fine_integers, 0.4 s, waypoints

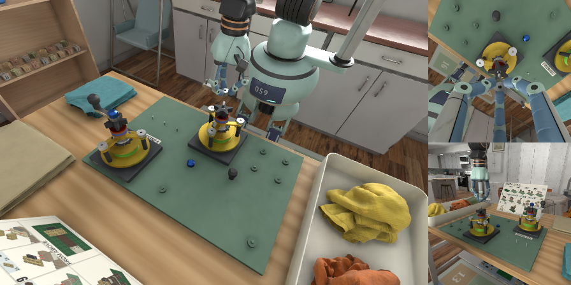R 372 -53 227, 1 0 -100, 18 -98 0, 16, tips 0 -15 146, 14 8 146, -14 8 146. Base. Camera 821 136 553, -60 -27 -75, -49 87 8
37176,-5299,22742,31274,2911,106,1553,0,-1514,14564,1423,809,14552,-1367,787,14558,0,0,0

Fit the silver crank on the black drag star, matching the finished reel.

37100,-5103,20480,30983,3119,745,70,0,-190,13861,-377,-255,13385,514,-205,13378,2,8,2
